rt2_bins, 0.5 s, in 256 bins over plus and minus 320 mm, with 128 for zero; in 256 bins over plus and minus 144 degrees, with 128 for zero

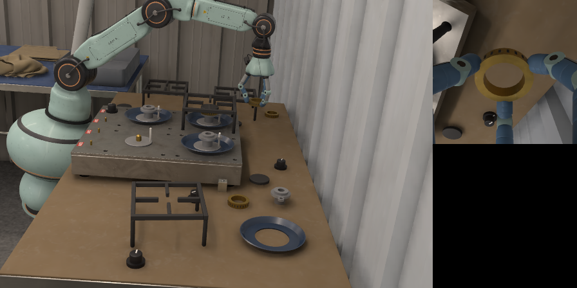R 600 -84 146, 1 0 -100, 100 -4 1, 50, tips 0 -34 146, 28 16 146, -29 16 146. Base. Camera 450 -1790 659, 1 93 -37, 100 2 7

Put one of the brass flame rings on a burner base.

0 100 77 146 128 128 129 192 128 128 128 128 128 128 128 128 128 128 128 128
